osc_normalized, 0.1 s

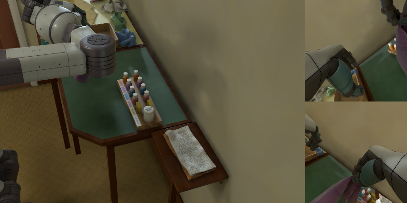R 541 231 284, 35 0 -94, 93 14 34, 0, tips 21 52 153, 30 72 156, 6 72 153. L 539 440 226, 34 -1 -94, -93 14 -34, 63, tips 21 -16 153, 30 -100 154, 6 -100 154. Base. Camera 379 -1128 1134, 26 68 -68, 94 -33 3

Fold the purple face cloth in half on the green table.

[0.001, -0.017, -0.011, 0.003, 0.006, 0.000, 1.00, 0.000, 0.000, 0.000, 0.000, 0.000, 0.000, 0.000, 0.000, 0.000, -0.001, -0.015, -0.004, 0.000, 0.000, 0.000, -0.34, 0.000, 0.011, 0.000, 0.000, -0.008, 0.000, 0.000, -0.006, 0.000, 0.000, 0.000, 0.000]
